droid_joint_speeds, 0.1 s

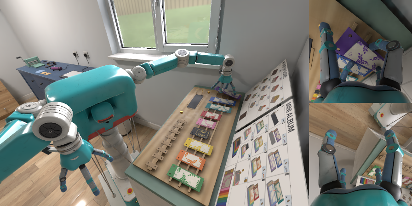R joints 87 45 -46 98 -85 116 162, 456 -163 208, -1 -1 -100, 0 100 -1, 126, tips 0 -73 123, 72 0 123, 0 72 123, -72 0 123. L joints 45 95 -57 48 108 -82 -117, 348 770 49, -1 0 -100, -14 99 0, 50, tips 0 33 114, 83 0 119, 0 -31 112, -76 0 121. Torso joints 325. Base. Camera 814 -109 611, -70 44 -56, 60 79 -13

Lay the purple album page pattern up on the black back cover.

[0.00, 0.00, 0.00, 0.00, 0.00, 0.00, 0.00, 0.00, 0.000, 0.000, 0.000, 0.000, 0.000, 0.000, 0.000, 0.000, 0.000, 0.000, 0.000, 0.000, -0.25, 0.41, 0.08, 0.69, 0.25, 0.09, -0.43, 0.71, 0.000, 0.000, 0.000, 0.000, 0.000, 0.000, 0.000, 0.000, 0.000, 0.000, 0.000, 0.000, 0.000, 0.000, 0.000, 0.00]
